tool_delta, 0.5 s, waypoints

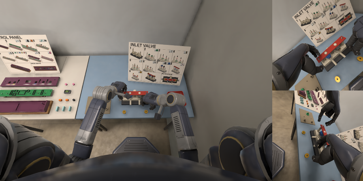R 70 695 258, -4 100 -3, -81 -2 58, 36, tips 15 21 124, 24 73 126, 6 72 125, -10 40 66, -22 39 59. L -83 666 330, 12 99 -2, -23 0 -97, 40, tips 15 -19 124, 23 -75 125, 7 -74 125, -10 -40 66, -21 -39 60. Base. Head 0 62. Camera 817, 0 88 47, 100 0 0

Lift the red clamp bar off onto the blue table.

R475521470497504540504t500498500i500502499m500502500r500500500l500500500 L493476512502502489501t500500500i500500500m500500500r500500500l500500500 B500500500 E499500
